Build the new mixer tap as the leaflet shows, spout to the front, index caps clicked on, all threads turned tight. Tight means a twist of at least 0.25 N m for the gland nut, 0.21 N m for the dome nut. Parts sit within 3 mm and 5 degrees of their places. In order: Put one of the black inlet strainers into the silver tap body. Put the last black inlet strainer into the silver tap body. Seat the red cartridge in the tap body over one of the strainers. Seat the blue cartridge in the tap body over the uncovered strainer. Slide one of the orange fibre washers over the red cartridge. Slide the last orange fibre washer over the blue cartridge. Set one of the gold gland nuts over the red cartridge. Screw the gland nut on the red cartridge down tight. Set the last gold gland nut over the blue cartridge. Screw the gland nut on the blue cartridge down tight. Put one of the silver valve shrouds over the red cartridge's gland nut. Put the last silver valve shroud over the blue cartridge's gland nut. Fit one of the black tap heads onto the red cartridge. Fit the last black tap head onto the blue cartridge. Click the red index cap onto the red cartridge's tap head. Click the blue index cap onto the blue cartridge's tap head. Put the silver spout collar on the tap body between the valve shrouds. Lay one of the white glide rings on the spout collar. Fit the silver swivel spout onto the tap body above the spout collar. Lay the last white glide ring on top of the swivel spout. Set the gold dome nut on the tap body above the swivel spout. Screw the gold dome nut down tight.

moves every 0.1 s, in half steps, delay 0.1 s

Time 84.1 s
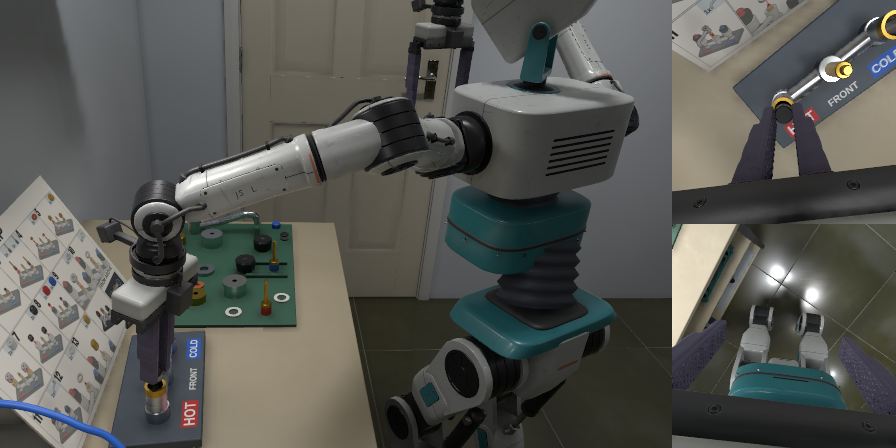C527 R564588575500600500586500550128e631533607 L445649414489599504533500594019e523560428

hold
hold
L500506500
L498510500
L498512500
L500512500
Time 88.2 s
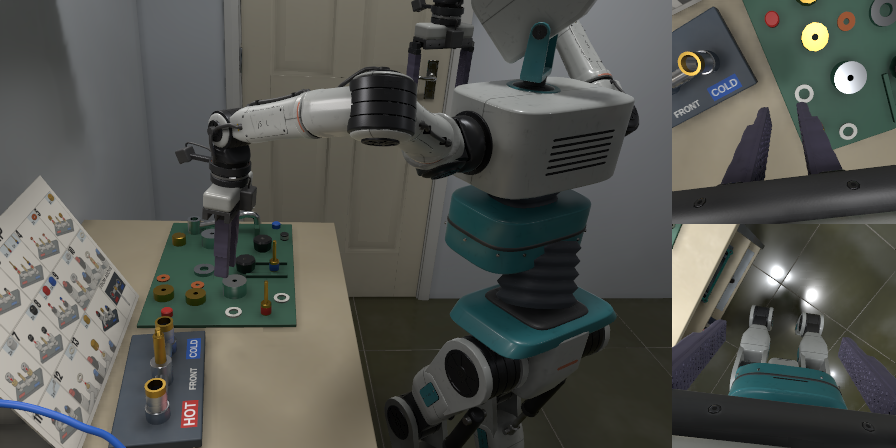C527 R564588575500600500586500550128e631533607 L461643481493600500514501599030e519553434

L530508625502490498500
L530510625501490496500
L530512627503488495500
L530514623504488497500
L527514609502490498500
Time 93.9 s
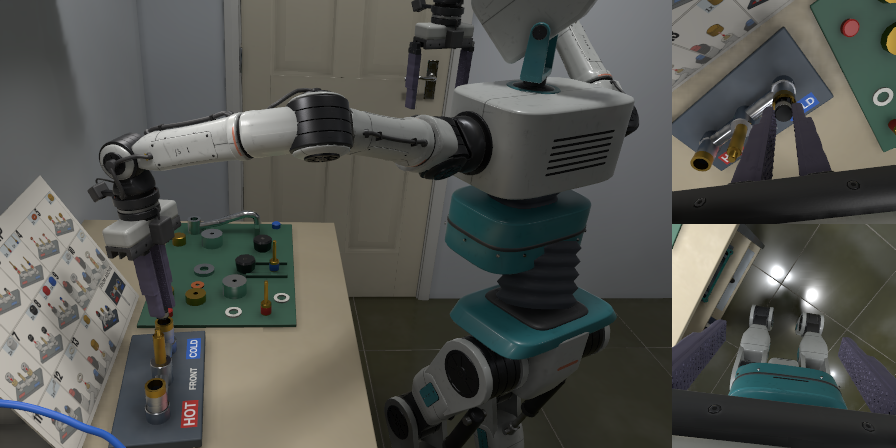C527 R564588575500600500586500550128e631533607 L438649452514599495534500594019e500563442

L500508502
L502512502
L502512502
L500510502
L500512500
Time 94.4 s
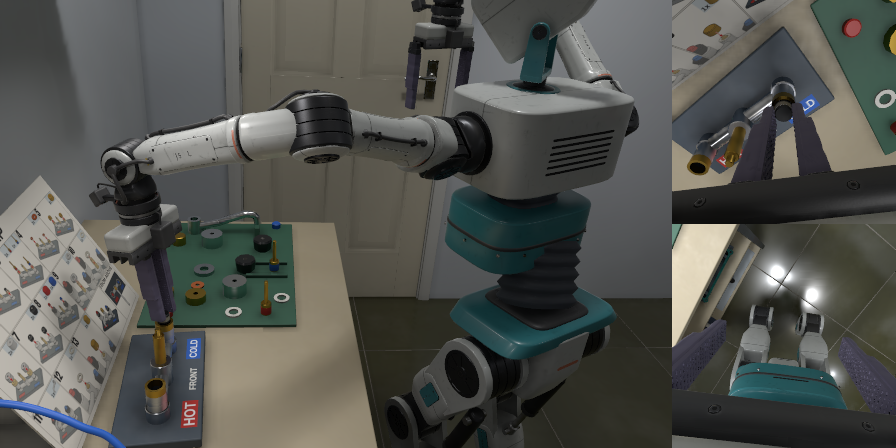C527 R564588575500600500586500550128e631533607 L439652453514599495533500594019e500563442

L500516500
L500512500
hold
hold
L500500500500500500511
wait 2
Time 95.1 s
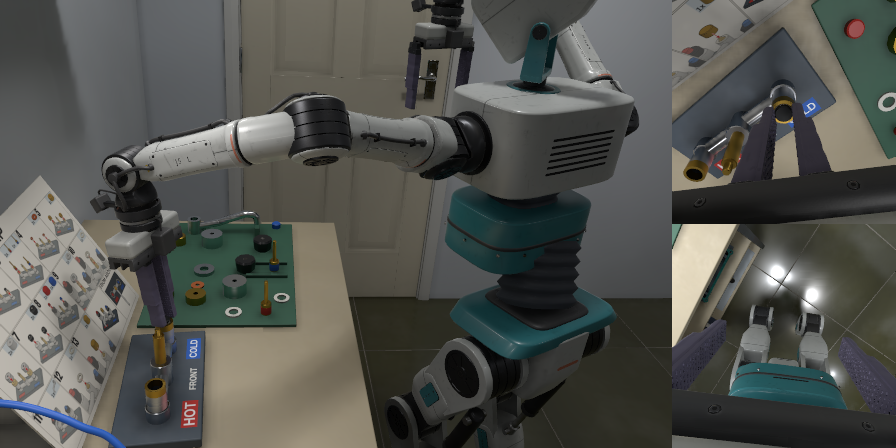C527 R564588575500600500586500550128e631533607 L439654453514599495533500594019e500564443

hold
hold
hold
L505484505500500500488
L515470513500500502500
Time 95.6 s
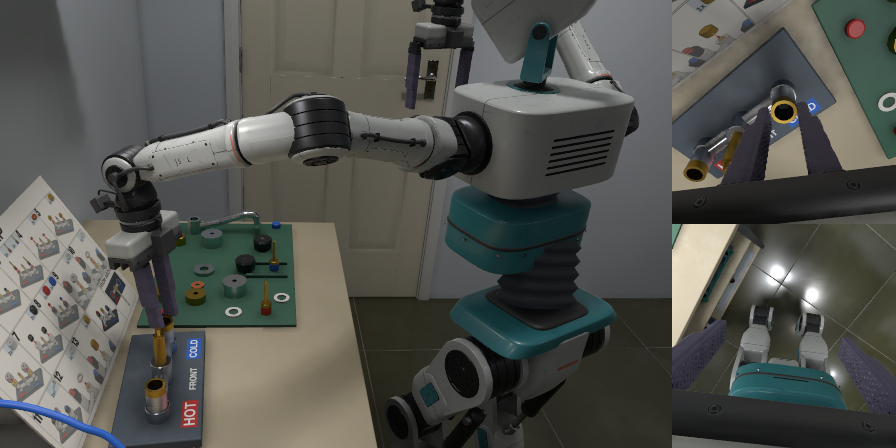C527 R564588575500600500586500550128e631533607 L439654452514599495533500594030e500564443

L539466531501498504500
L561468553503498506500
L578476568503498507500
L588486575503496507500
L593494580505496507500
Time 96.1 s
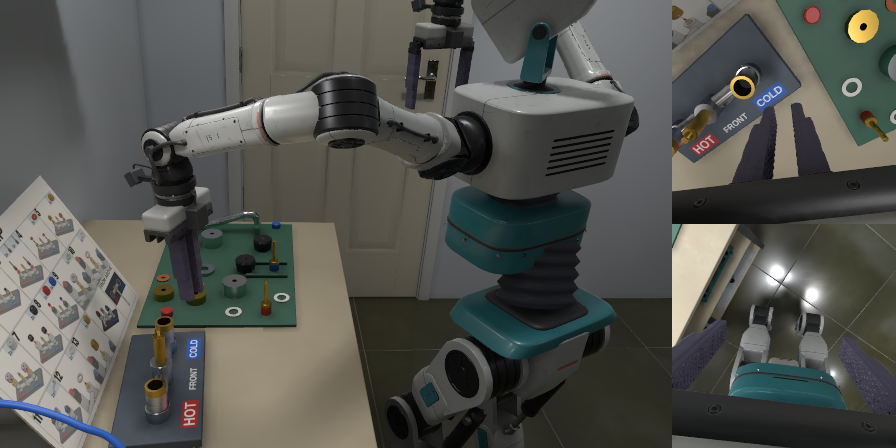C527 R564588575500600500586500550128e631533607 L451646464509600496532501595018e510555438

L592500578505498507500
L585508571505498507500
L573514563505498505500
L551518545503498504500
L530518527
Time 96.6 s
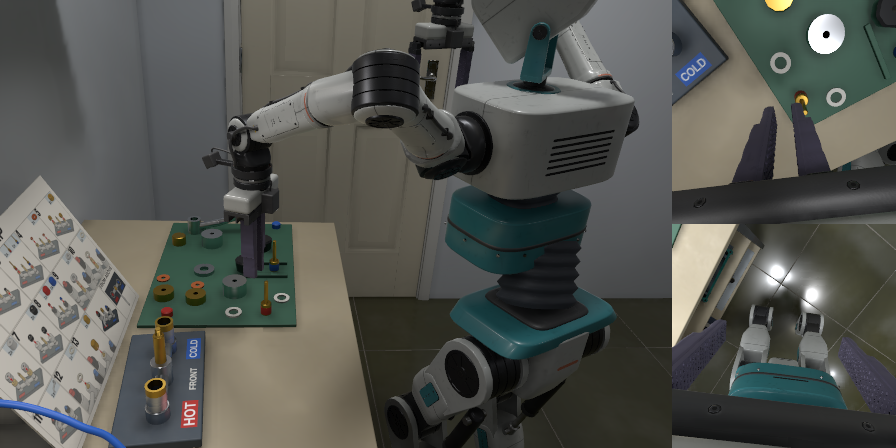C527 R564588575500600500586500550128e631533607 L475647484501600499530501595018e521547436

L512512512502500500500
hold
hold
L500500500
L500502500
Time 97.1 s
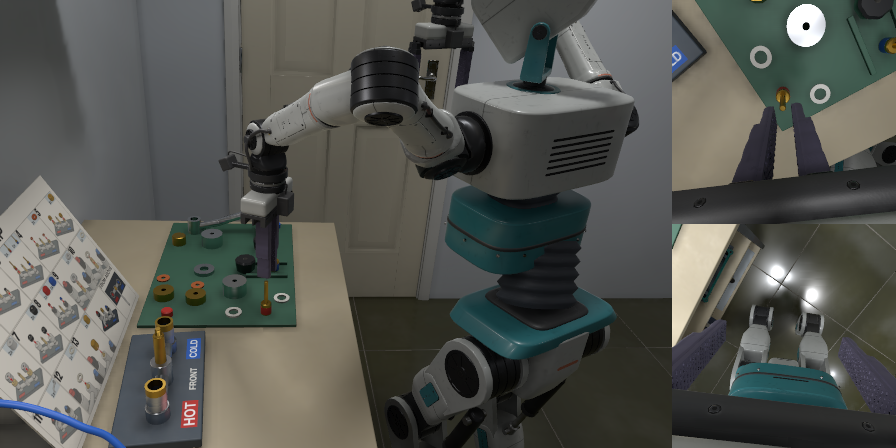C527 R564588575500600500586500550128e631533607 L478650487500600500530500596018e521547436

L498514498
L497528496
L498538498
L498542500
L500538500
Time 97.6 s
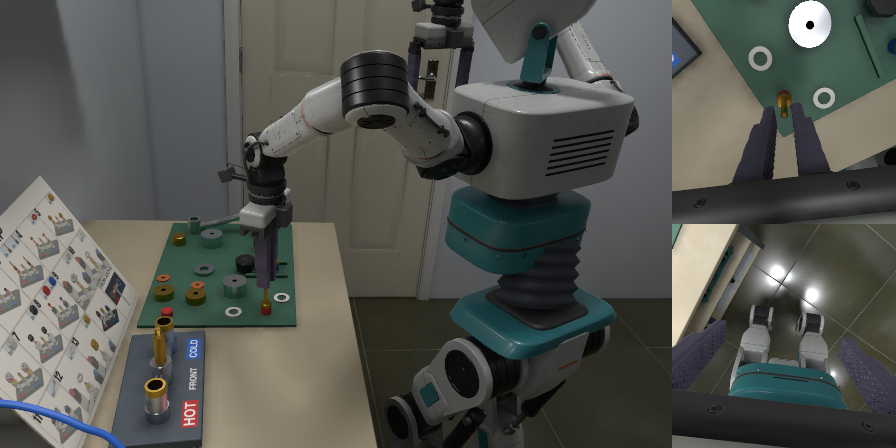C527 R564588575500600500586500550128e631533607 L478656487500600500529500596018e518548437

L502528500500500500482
L500514502
L500504500
L500500500
hold
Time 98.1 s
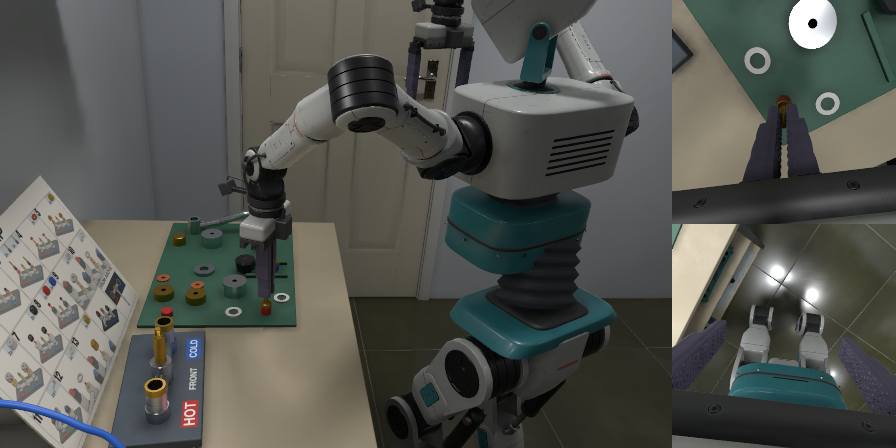C527 R564588575500600500586500550128e631533607 L478661487500600500530500596007e514550438

hold
L500484498
L497468493
L486458470
L473454444
L460456418
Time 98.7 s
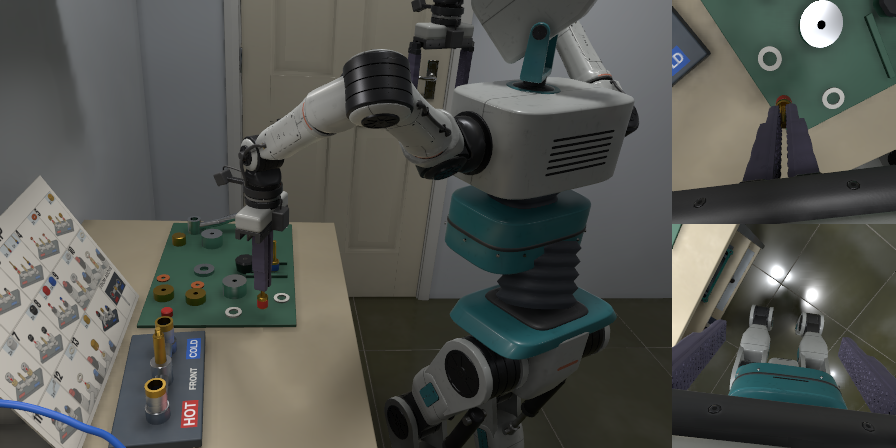C527 R564588575500600500586500550128e631533607 L476654482500600500530500596007e519548437

L452462397500502500500
L450466387
L448468386498502500500
L446472386
L448478386498502500500
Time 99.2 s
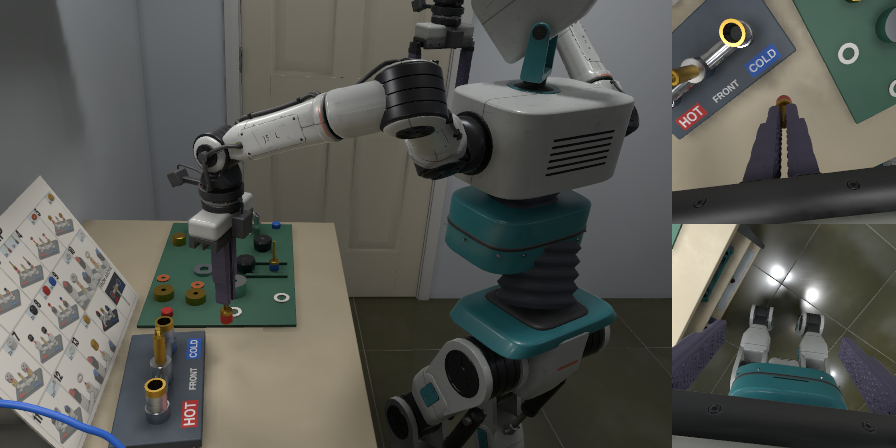C527 R564588575500600500586500550128e631533607 L463644453500600501531499595007e529549431

L448482386498504500500
L446482386
L449488394
L455496405496502503500
L466504431
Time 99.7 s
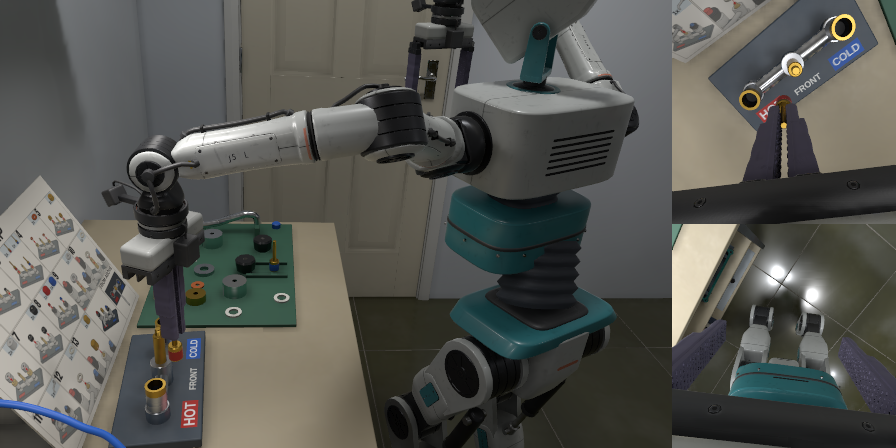C527 R564588575500600500586500550128e631533607 L449640423501600501532498595007e523557429

L480510459
L488508482
hold
L500500500
hold
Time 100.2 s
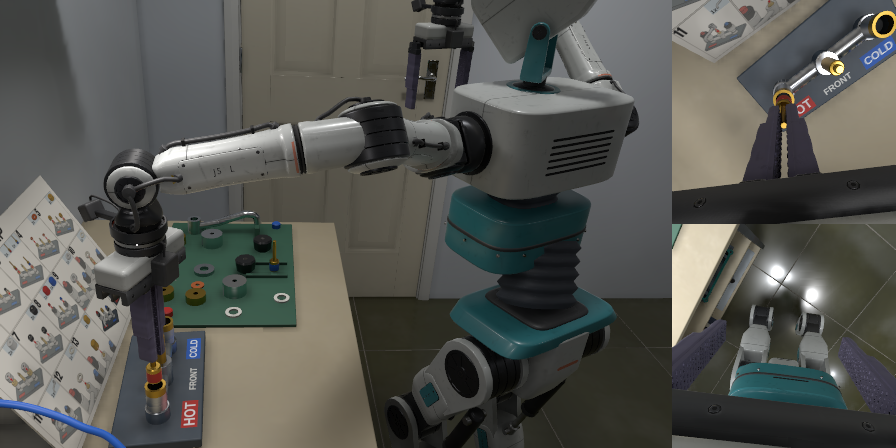C527 R564588575500600500586500550128e631533607 L445641414499600500533500594007e518562430

L500500500
L500510500
L498520500
L498526500
L500528500
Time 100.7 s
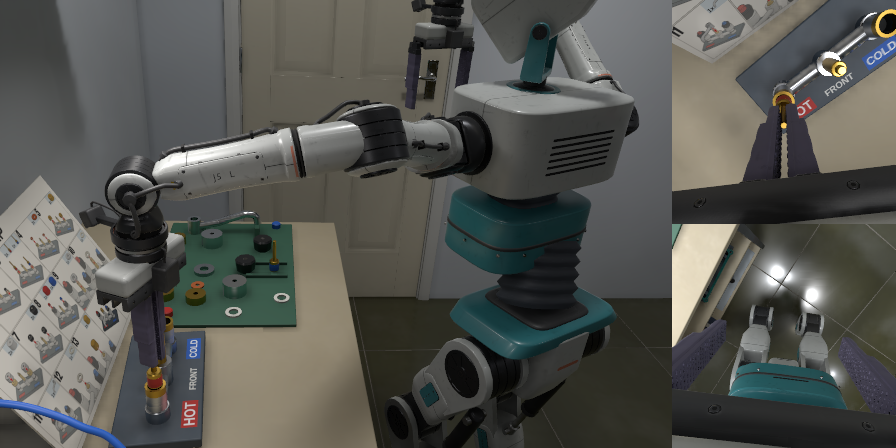C527 R564588575500600500586500550128e631533607 L445644414500600500533500594007e518563430

L500526500
L500520500
L500510500
L500502500
hold
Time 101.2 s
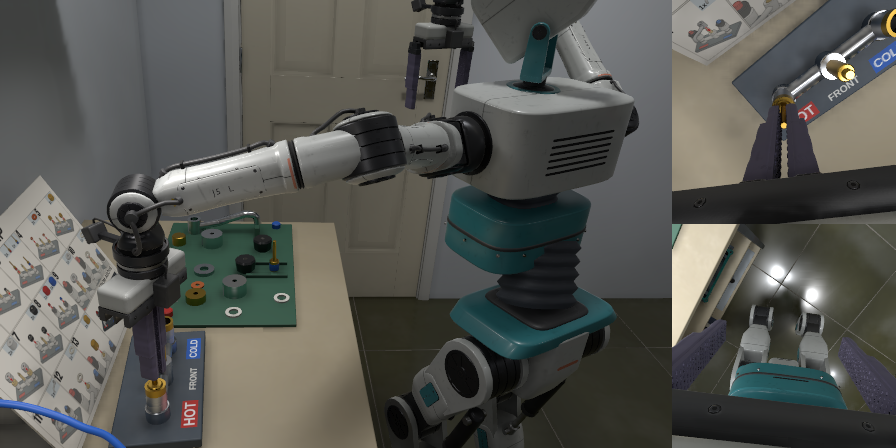C527 R564588575500600500586500550128e631533607 L445649414499600500533500594007e517565429

hold
L500500500500500500511
hold
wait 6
L500480500
L500460502
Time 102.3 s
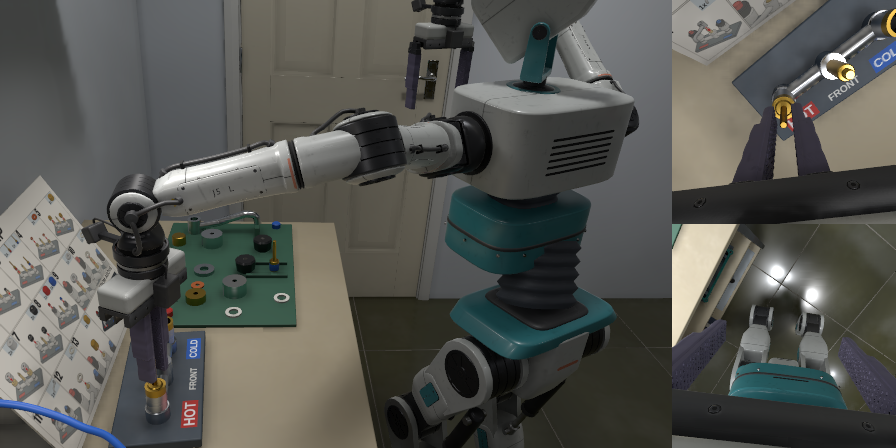C527 R564588575500600500586500550128e631533607 L445649414499600500533500594018e517565429

L505452515500496500500
L511454535502492500500
L521464569502486502500
L531476600501480504500e539450503
L537486617501478504500e534448510
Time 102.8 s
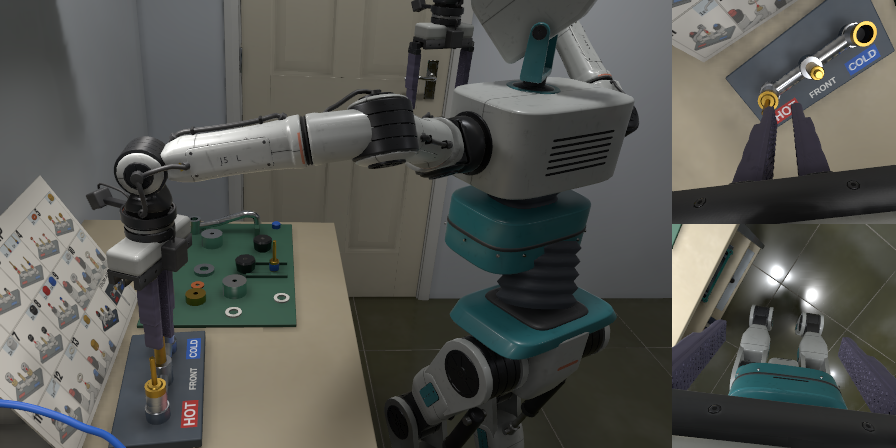C527 R564588575500600500586500550128e631533607 L447638423499600500527500596018e522558430

L538494623503478504500
L536502625503476504500
L536506625502476502500
L539508627502476502500
L539512627503476504500e485484517
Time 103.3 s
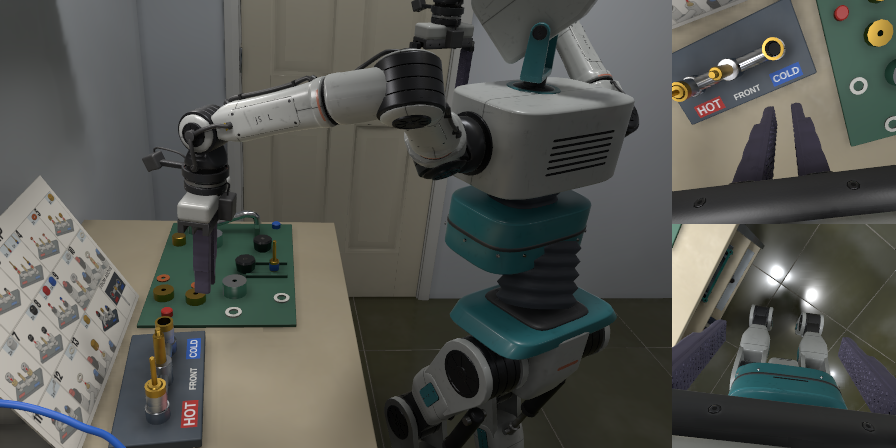C527 R564588575500600500586500550128e631533607 L457637456495600499506501600018e528545434

L538514625503478504500e472498514
L536514623503478504500e458496524
L536516623501476504500
L538520625501476504500
L538522623502478502500
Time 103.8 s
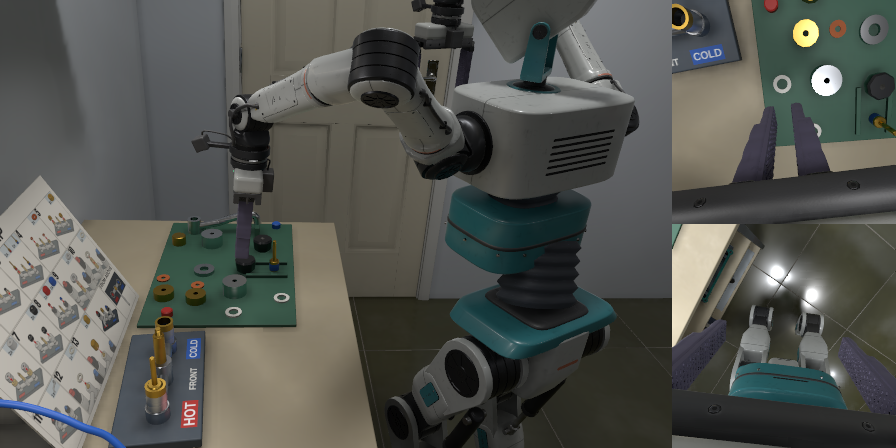C527 R564588575500600500586500550128e631533607 L468640491491600497483501599018e519541442

L536524621502478502500
L532526614503478504500
L529526600503480504500e426532569
L522524573502484502500
L513522544502490500500
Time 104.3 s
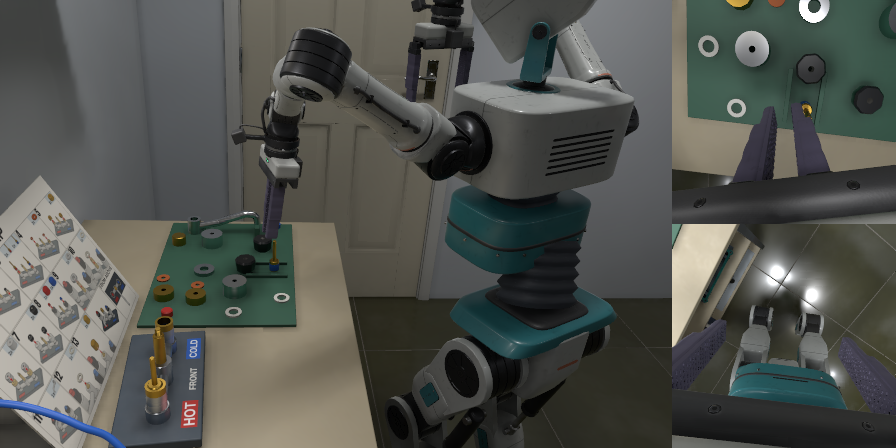C527 R564588575500600500586500550128e631533607 L477647522489599495464501593018e496546459

L504512522
hold
hold
hold
L498508502498522509500
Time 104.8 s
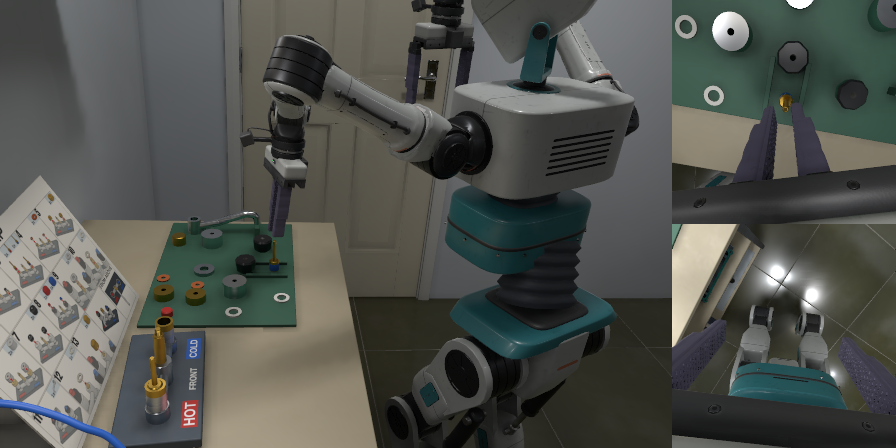C527 R564588575500600500586500550128e631533607 L479650528489599495460500591018e492549464

L496516503495546515500
L498520500497548515500
L498522500498538513500
L498530502500520508500
L500538500
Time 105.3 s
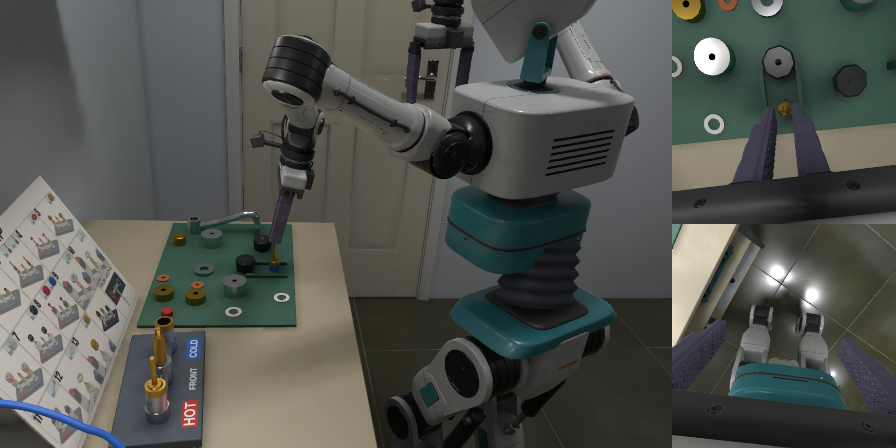C527 R564588575500600500586500550128e631533607 L478654529477597498491500600018e491549465

L500534500500500500500
L498524500500500500482
L500514500
hold
L500500500
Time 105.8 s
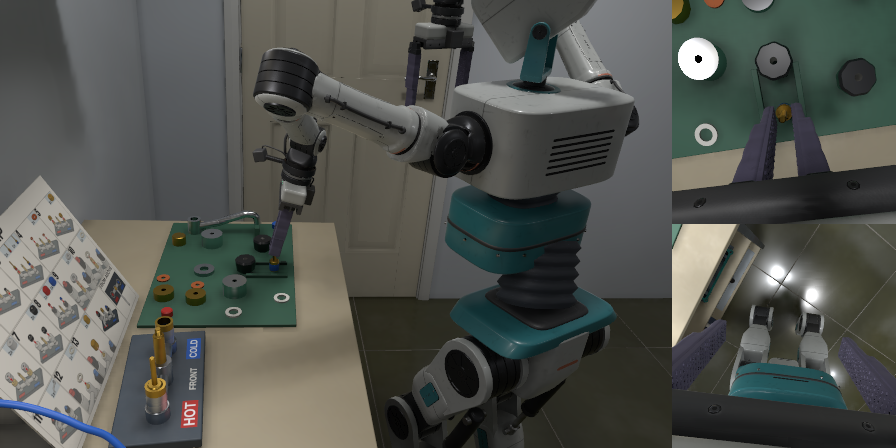C527 R564588575500600500586500550128e631533607 L478662529476597498494500600018e487555467

hold
hold
hold
hold
L498482498
L495464493500498500500
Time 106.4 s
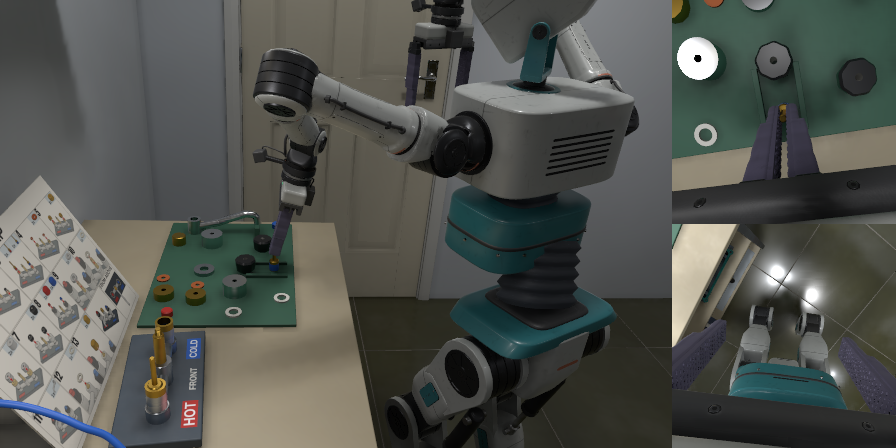C527 R564588575500600500586500550128e631533607 L478660528476597499493500600007e488553467

L483456467500494500500e543450471
L468456437500490500500e563440457
L452456411500486500500e577442446
L443460393498484500500
L437466386498484500500
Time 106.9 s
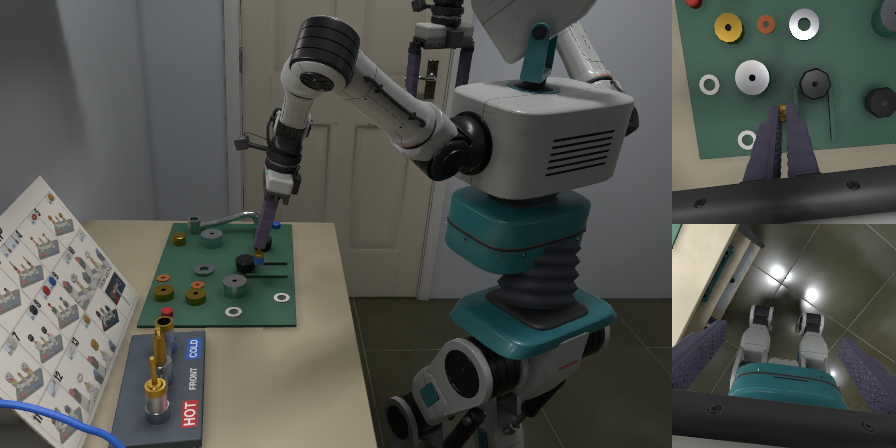C527 R564588575500600500586500550128e631533607 L468648510477597497483499599007e506539455

L437470382498484500500
L437474382498484500500
L437476382498484500500
L437480382496482501500
L437482384498482500500
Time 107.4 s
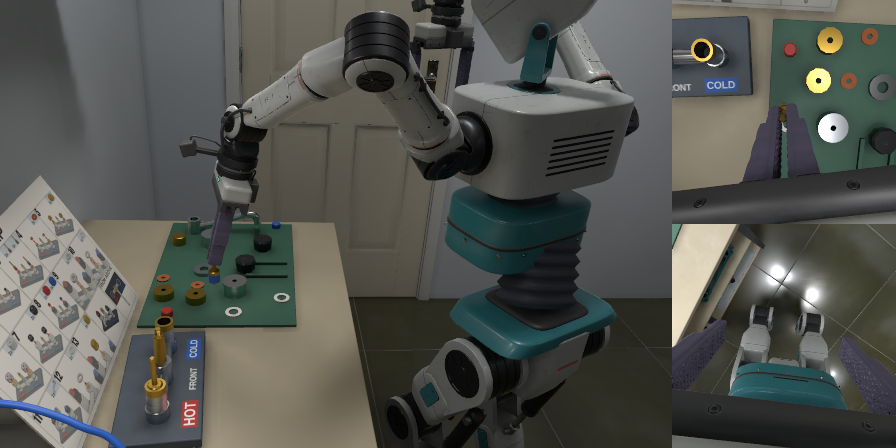C527 R564588575500600500586500550128e631533607 L452642480478597494469499595007e518538445

L440488389498484500500
L446494400498488500500
L459504426496490501500
L475510456
L488506480498498502500
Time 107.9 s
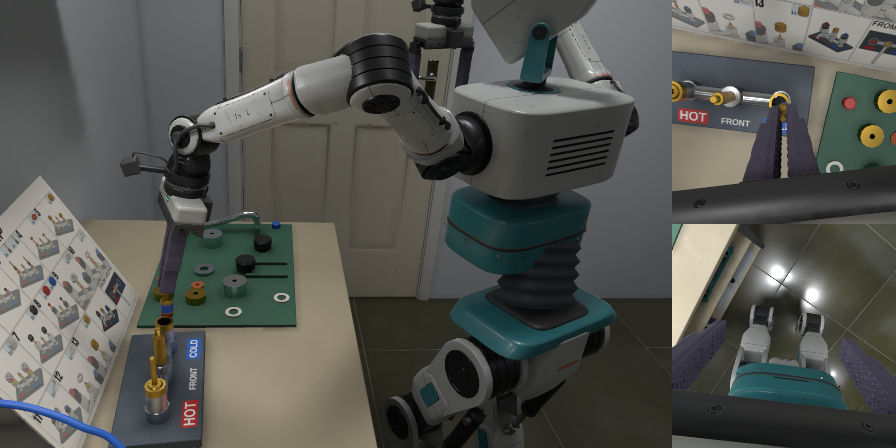C527 R564588575500600500586500550128e631533607 L439640454479597490458500591007e519543440

hold
L500500500500498500500
hold
L500502502
L502506502
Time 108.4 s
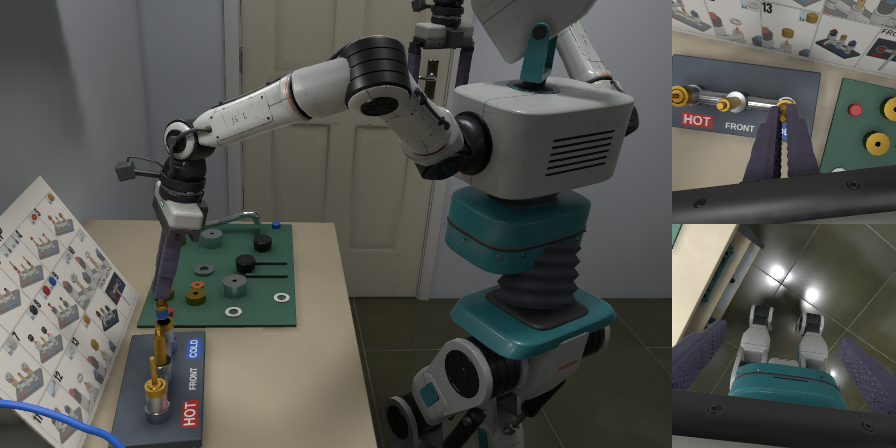C527 R564588575500600500586500550128e631533607 L438641453478597490457500590007e518544440

L503510504
L503510504
L502512502
L500518500
L500526500
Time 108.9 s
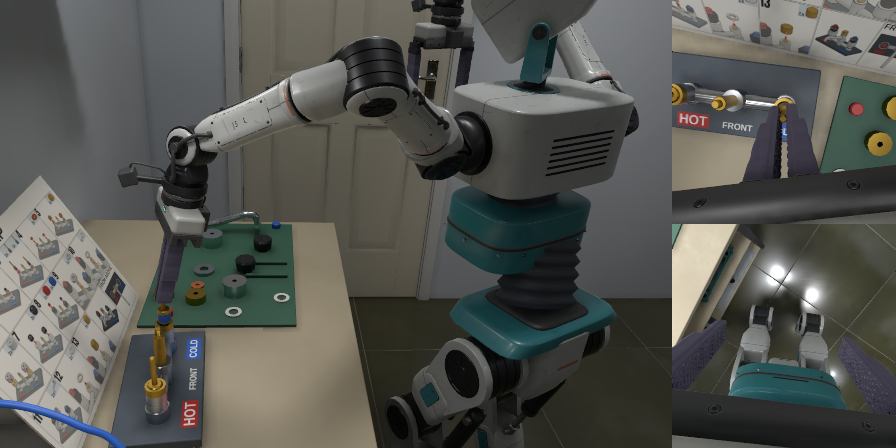C527 R564588575500600500586500550128e631533607 L438644453478597490457500590007e517545440

L500528500
L500522500
L500510502
hold
L500500502
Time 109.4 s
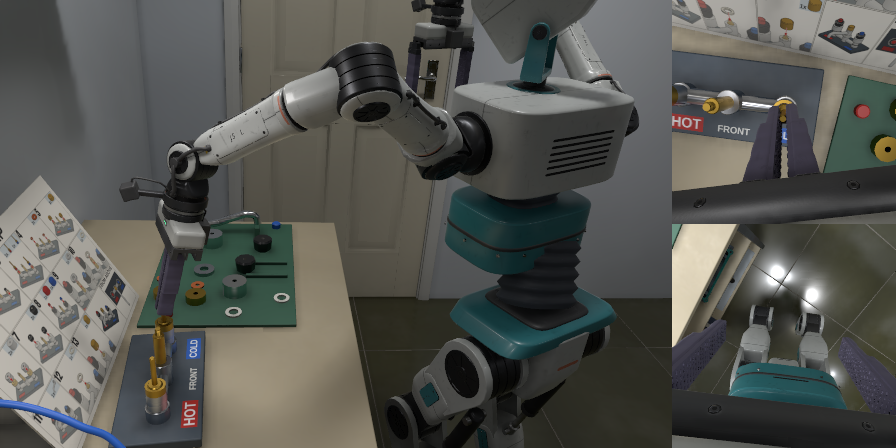C527 R564588575500600500586500550128e631533607 L438649453478597490457500590007e515547440

hold
L500500500500500500511
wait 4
L500500500
hold
hold
L500480500502506500500
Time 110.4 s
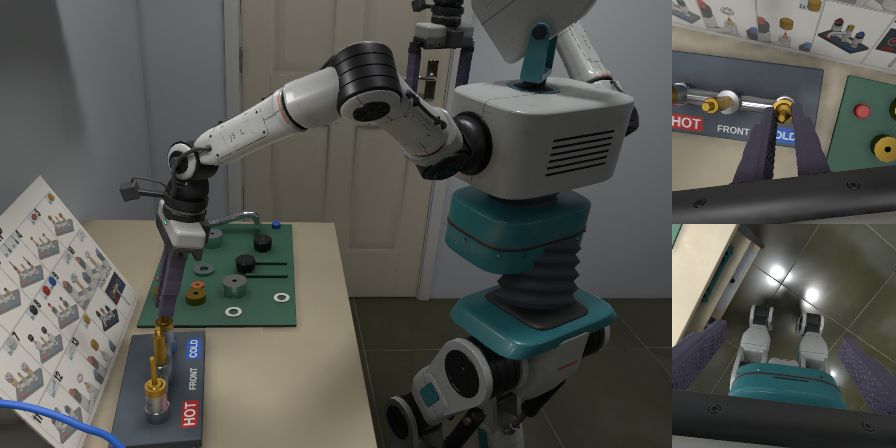C527 R564588575500600500586500550128e631533607 L438649453478597489457500590018e515546440

L501460506502512498519
L501448524501524496500
L501452549501540494500
L501476581502554491500
L504506607502562487500
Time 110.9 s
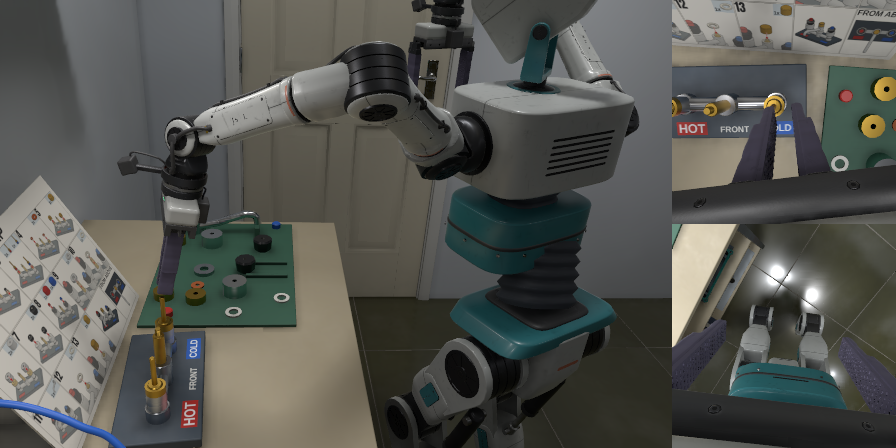C527 R564588575500600500586500550128e631533607 L438639459480598495475500597028e518546438

L505532619499568486500
L505548619497570486500
L506558615498572488500
L505564609496570489500
L504566597494566491500
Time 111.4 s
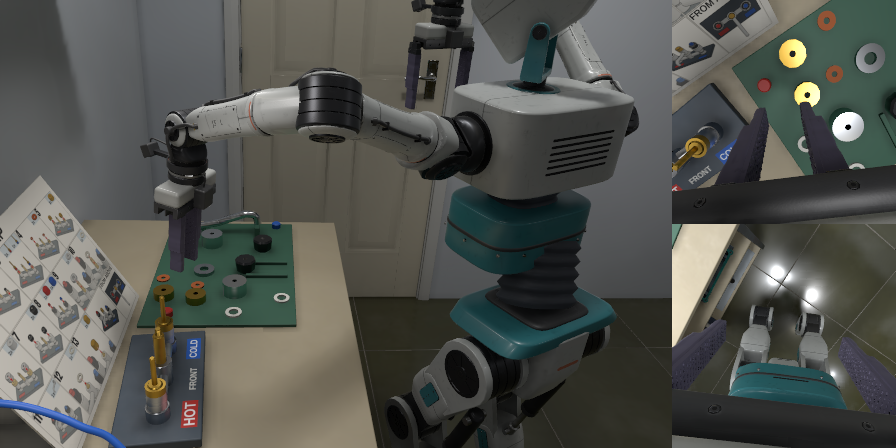C527 R564588575500600500586500550128e631533607 L440650493493600503545500589037e497562447

L503564581495558493500
L504552554497542494500
L502536530497528496500
L500518512
hold
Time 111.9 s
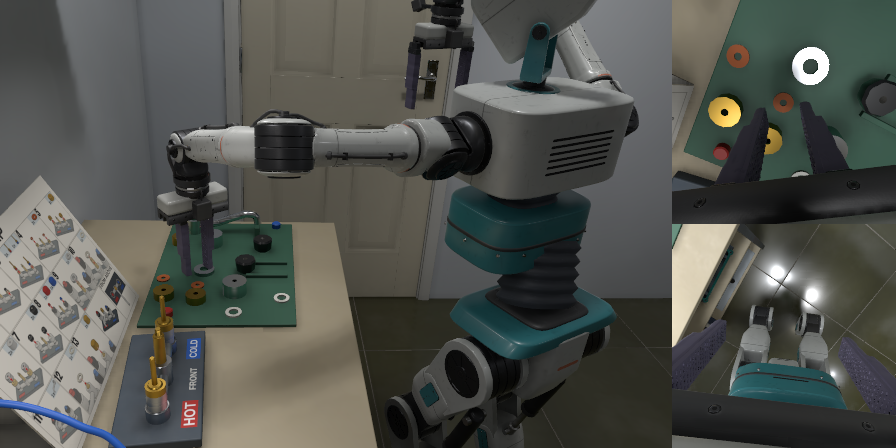C527 R564588575500600500586500550128e631533607 L441664509501600500578500563037e487576454

L500500500500500502500
hold
L500502498
L497510496
L497518496
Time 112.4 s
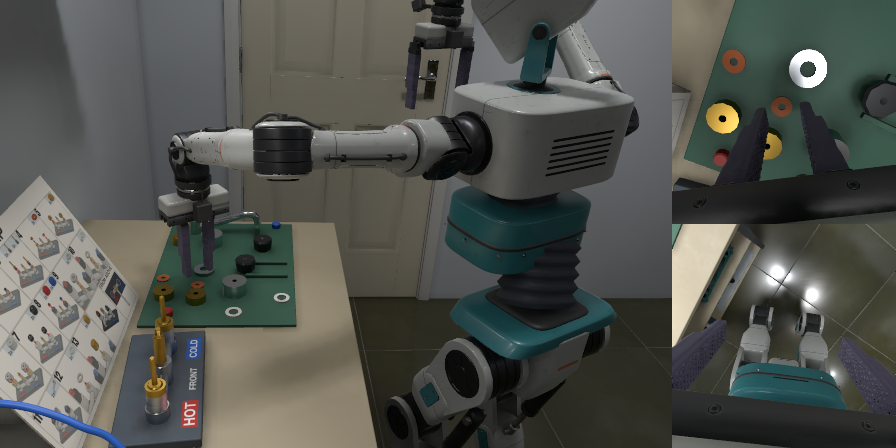C527 R564588575500600500586500550128e631533607 L440664509500600500578500563037e487576454

L498528498500502500500
L498534498
L500530498
L500520500500500500463
L500510500
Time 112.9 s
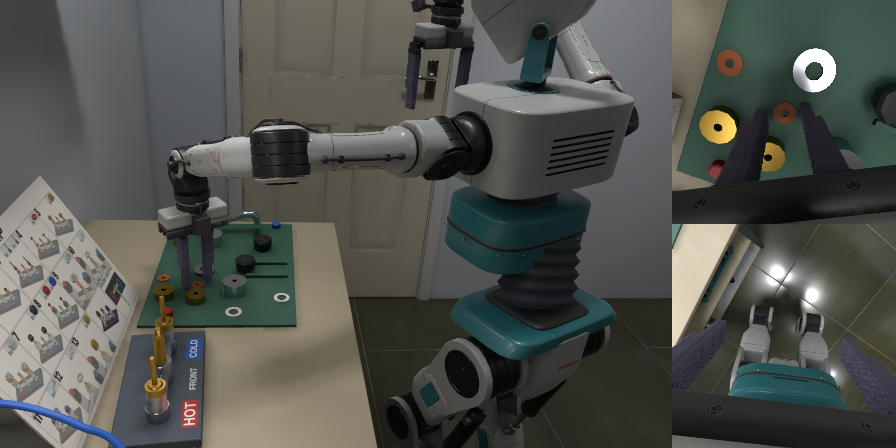C527 R564588575500600500586500550128e631533607 L440672509500600500579500562037e486578455

hold
hold
hold
hold
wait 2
L500484500
